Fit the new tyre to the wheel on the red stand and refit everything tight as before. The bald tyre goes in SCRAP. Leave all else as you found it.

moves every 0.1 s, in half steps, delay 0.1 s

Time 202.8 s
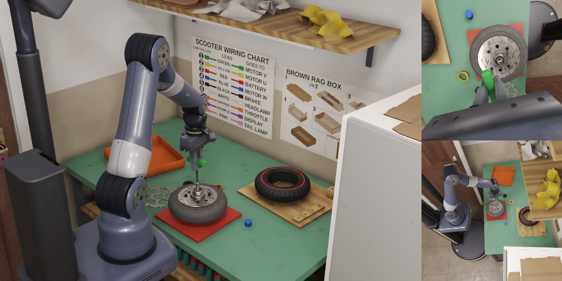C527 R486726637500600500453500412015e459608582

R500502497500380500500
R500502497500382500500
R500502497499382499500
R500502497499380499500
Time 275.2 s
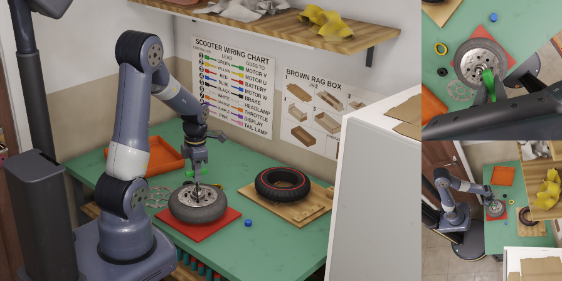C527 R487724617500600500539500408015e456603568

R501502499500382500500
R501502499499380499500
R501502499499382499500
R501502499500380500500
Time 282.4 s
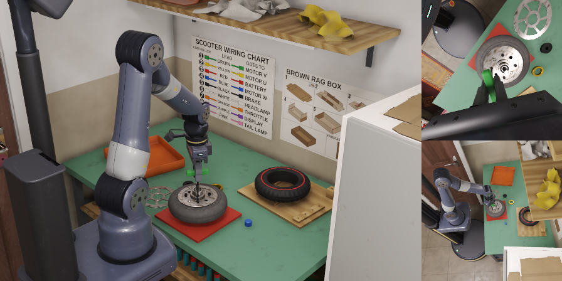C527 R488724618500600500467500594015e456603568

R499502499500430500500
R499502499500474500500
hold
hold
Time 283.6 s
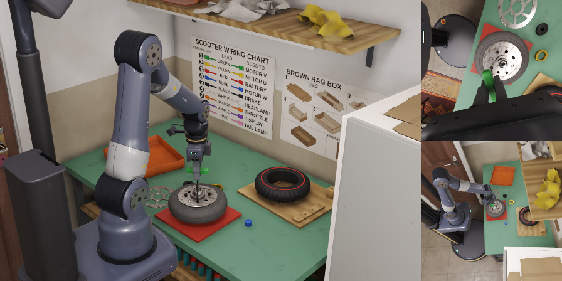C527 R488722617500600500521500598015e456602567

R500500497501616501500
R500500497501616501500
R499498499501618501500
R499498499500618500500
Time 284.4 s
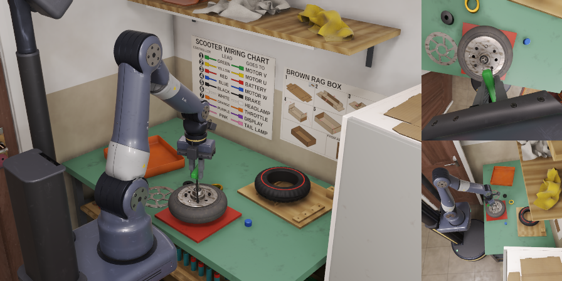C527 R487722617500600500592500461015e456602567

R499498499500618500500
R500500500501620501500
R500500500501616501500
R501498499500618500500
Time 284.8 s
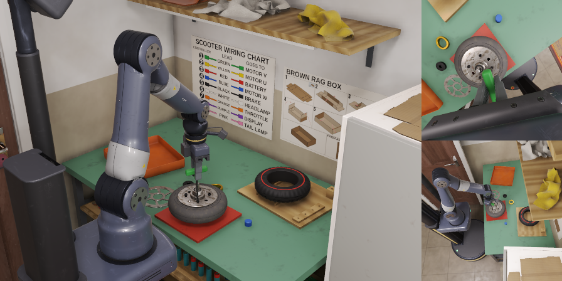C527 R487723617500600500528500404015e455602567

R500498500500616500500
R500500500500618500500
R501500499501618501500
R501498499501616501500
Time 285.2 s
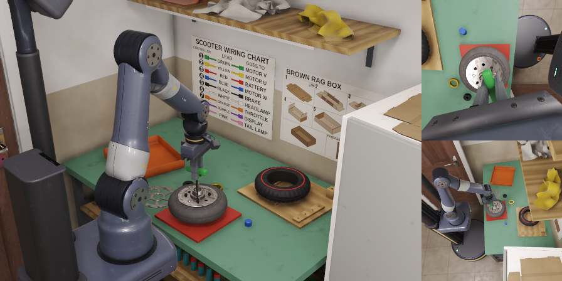C527 R487723618500600500445500417015e456602568

R501500499500620500500
R500502500500608500500
R500506500500568500500
R500510497
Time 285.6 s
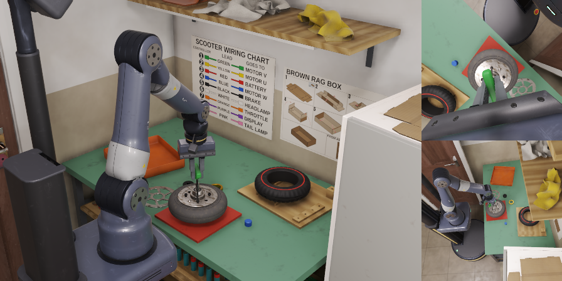C527 R487723618500600500401500484015e456603568

R500508497500496500500
R501502499500478500500
R499502499500442500500
R499502499500404500500
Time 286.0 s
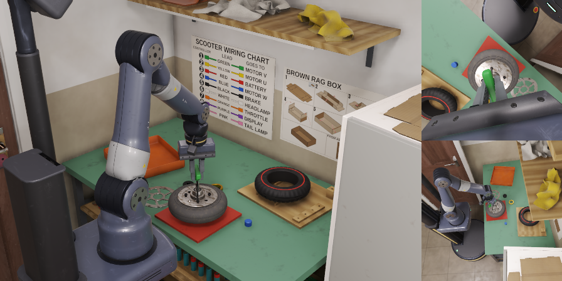C527 R487724618500600500403500475015e456603569

R499502499500386500500
R500502497500380500500
R500502497500380500500
R500502497499382499500
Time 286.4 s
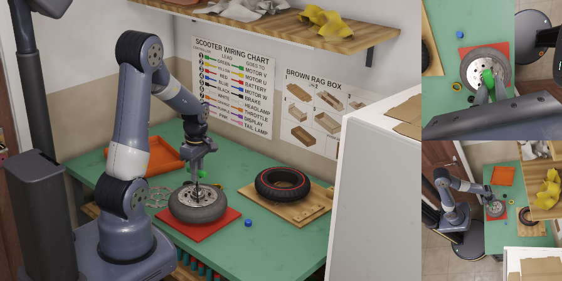C527 R487724618500600501453500412015e456603568

R500502497499382499500
R500502497500380500500
R500502497500382500500
R500502497499382499500
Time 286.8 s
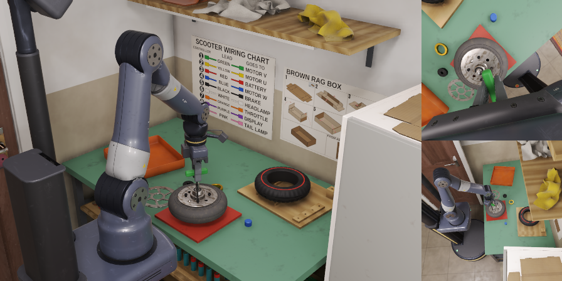C527 R487724617500600500538501408015e456603568

R500502497499380499500
R500502497500378500500
R503502497500380500500
R501502499500382500500
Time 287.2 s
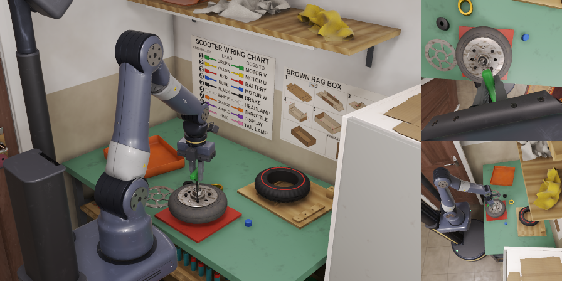C527 R487724617500600500596500471015e456603568

R501502499500382497500
R501502499500382497500
R501502499500380500500
R501502499500382500500
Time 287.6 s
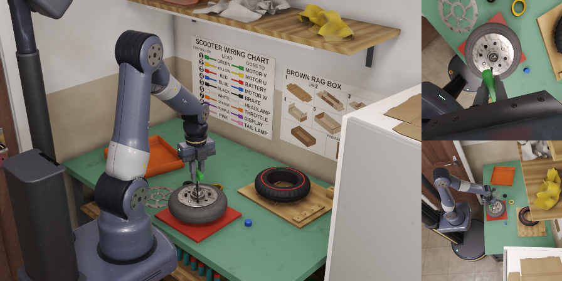C527 R488724617500600500583500555015e456603568

R501502499500382500500
R500502500500382497500
R500502500500382497500
R500502500500380500500
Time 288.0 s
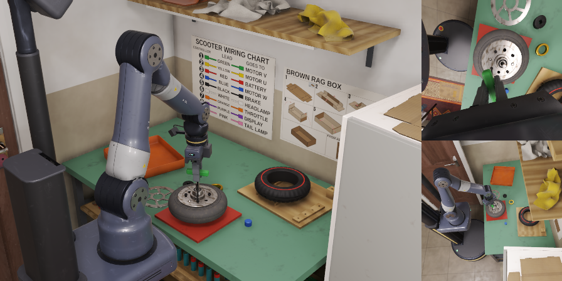C527 R488724617500600500510500599015e456603568

R501502499500382500500
R499502499500390500500
R499502499500430500500
R499502499500474500500
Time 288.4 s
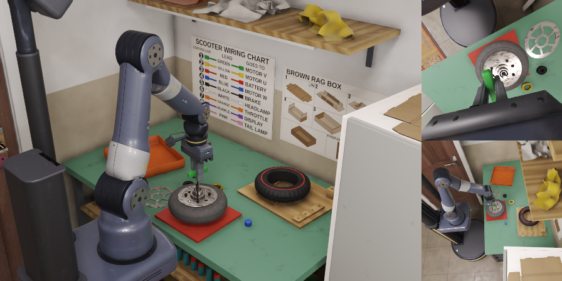C527 R488724618500600500435500576015e456603569

hold
hold
hold
R500488497
R503474497
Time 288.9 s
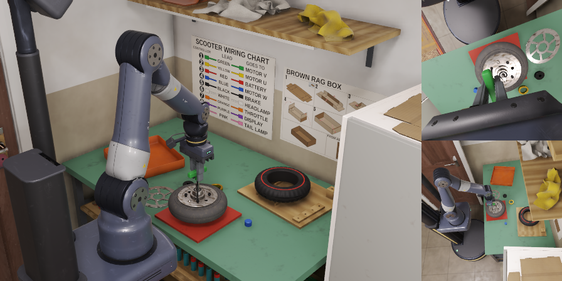C527 R488724618500600500431500573015e456603568

R517466500500504500500
R537468503500510500500
R569480508500518500500
R597492511500528500500
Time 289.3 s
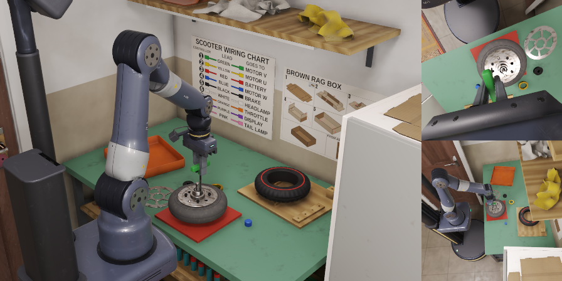C527 R491718618500600500434500575015e456602566

R617502514500540500500
R621510515500550500500
R623514514499564499500
R621514513499576499500
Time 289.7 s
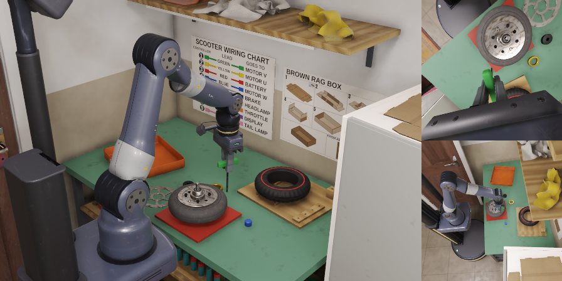C527 R515718621499600500458499591015e468607573

R623516514501584499500
R621518516501586499500
R623520514500586497500
R620520514499578499500
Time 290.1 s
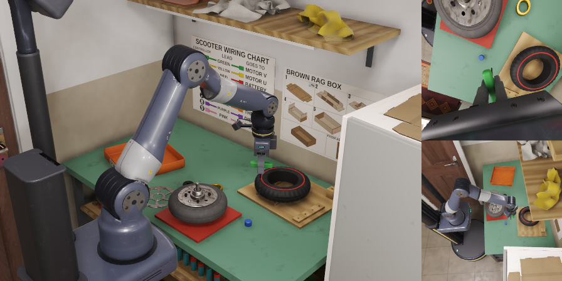C527 R545723625499600500526500597015e490621581

R620522514500566500500
R620524514501554499500
R612526514501542499500
R596526512501528499500
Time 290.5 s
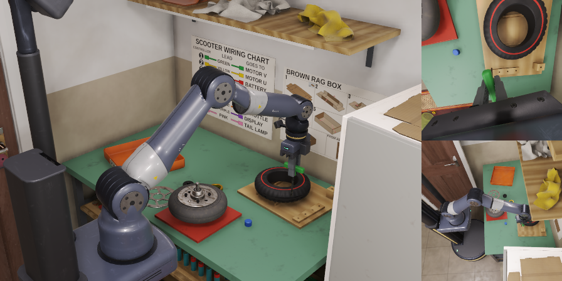C527 R568727628499600500564501577015e503635585

R566530508500518497500
R538528505500510497500
R514516503
hold
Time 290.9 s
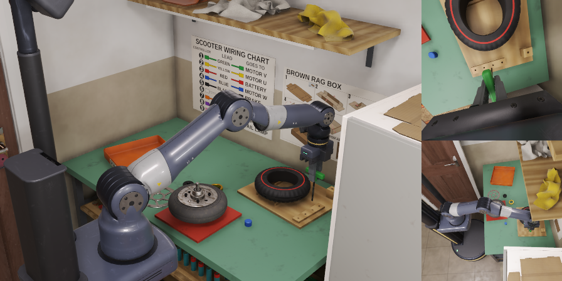C527 R584734630500600500575500566015e513652588

hold
R499498499500500500500
R499498499
R499500499
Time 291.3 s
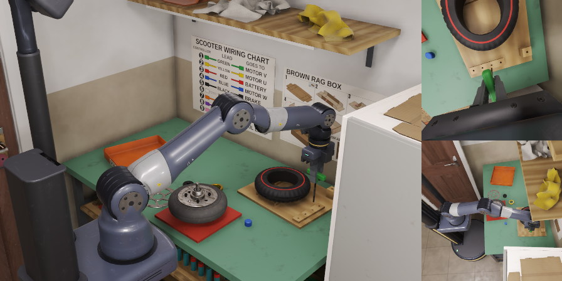C527 R584735630500600500575500566015e513653588

R499506499
R500516500
R500522500
R499524499
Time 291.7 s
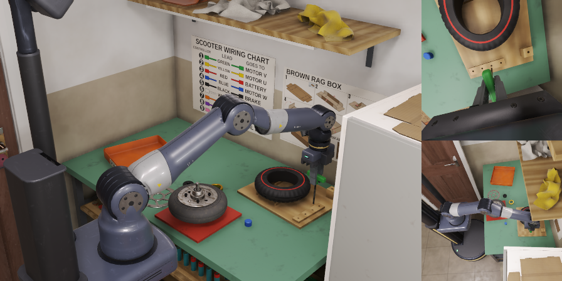C527 R584737630500600500575500566015e514654588

R499522499
R499520499
R499518499
R499514499
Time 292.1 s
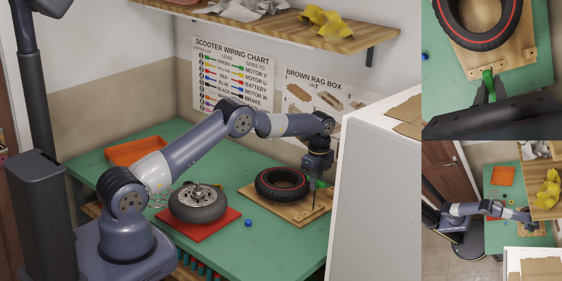C527 R584742630500600500575500566015e515656589

R499506499
hold
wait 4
R499496499
hold
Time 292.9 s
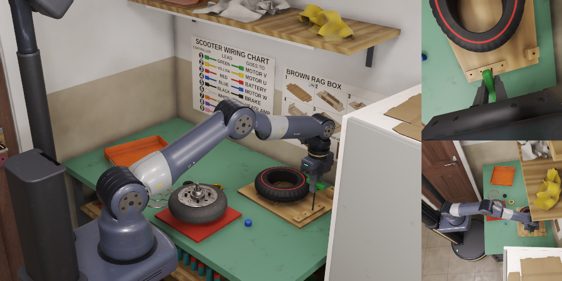C527 R584744630499600500575500566015e515657589

hold
hold
R503502492510500504500
R504508487515500507500
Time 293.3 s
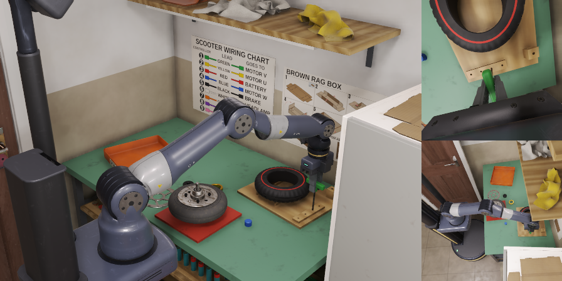C527 R584744630500600500575500566015e515657589

R503506489511502506500
hold
R500498497500500500500
hold
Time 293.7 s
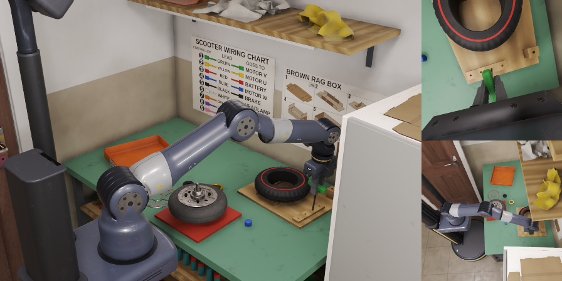C527 R585745629496600508576498565015e517657586

hold
R499498499499500499525
R500498497
hold
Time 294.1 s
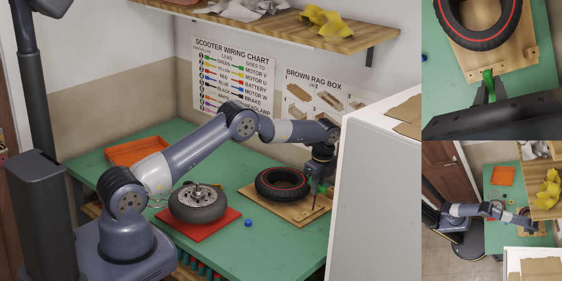C527 R585745629496600508576498565017e517657586

hold
hold
hold
hold
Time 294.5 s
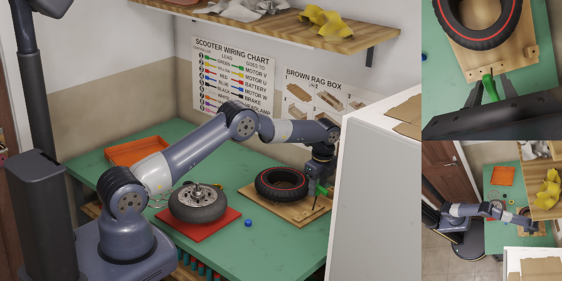C527 R585745628496600508576498565040e517657586

hold
R497498500
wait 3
R496480499500502500523
R490458498500506500500
